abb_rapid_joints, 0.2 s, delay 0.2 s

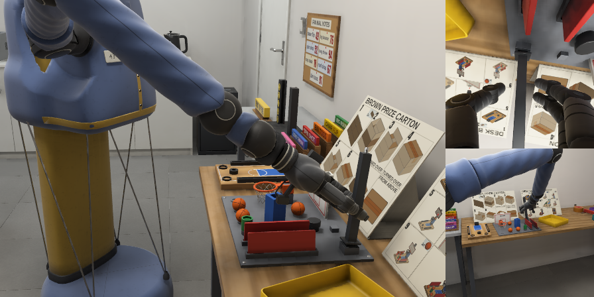R joints -66 142 30 86 6 3 17, 1065 -285 106, 67 45 -59, -62 78 -11, 56, tips 0 -40 176, 15 38 178, -15 38 178. Torso joints 605. Base. Camera 1294 -1224 534, -49 82 -31, 86 52 2
MoveAbsJ [-65.8,142.3,29.8,85.7,6.0,2.8,16.9], vmax, fine, tool0;
g_MoveTo 55.9;
Set_thumb [0.0,-40.0,176.3];
Set_index [15.2,38.4,177.7];
Set_middle [-15.2,38.4,177.7];
Set_torso [604.7];
Set_base [0.0,0.0,0.0];

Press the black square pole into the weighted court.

MoveAbsJ [-65.7,143.6,28.2,85.2,7.5,2.4,18.1], vmax, fine, tool0;
g_MoveTo 56.4;
Set_thumb [0.0,-40.3,176.3];
Set_index [15.2,38.7,177.7];
Set_middle [-15.2,38.8,177.7];
Set_base [-0.1,0.0,0.0];
